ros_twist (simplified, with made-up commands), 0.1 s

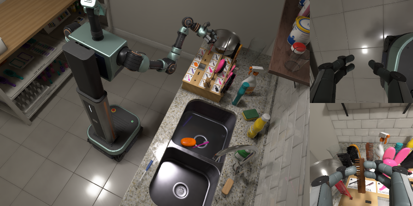R 591 -564 1195, 26 -89 -38, -96 -28 1, 14, tips 0 -18 131, 12 13 131, -12 13 131. L 132 352 386, 7 13 -99, -2 -99 -13, 32, tips 0 25 145, 12 -24 147, -12 -23 146. Base. Camera -661 -805 2193, 48 26 -84, 53 -85 4

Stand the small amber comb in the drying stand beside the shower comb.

right_twist: {linear: {x: -0.077, y: 0.054, z: -0.197}, angular: {x: -0.85, y: -0.25, z: -0.51}}
right_gripper: {position: 0.000}
right_thumb: {thumb_x: 0.000, thumb_y: 0.000, thumb_z: 0.000}
right_index: {index_x: 0.000, index_y: 0.000, index_z: 0.000}
right_middle: {middle_x: 0.000, middle_y: 0.000, middle_z: 0.000}
left_twist: {linear: {x: 0.000, y: 0.000, z: 0.000}, angular: {x: 0.00, y: 0.00, z: 0.00}}
left_gripper: {position: 0.032}
left_thumb: {thumb_x: 0.000, thumb_y: 0.000, thumb_z: 0.000}
left_index: {index_x: 0.000, index_y: 0.000, index_z: 0.000}
left_middle: {middle_x: 0.000, middle_y: 0.000, middle_z: 0.000}
cmd_vel: {linear: {x: 0.000, y: 0.000}, angular: {z: 0.00}}
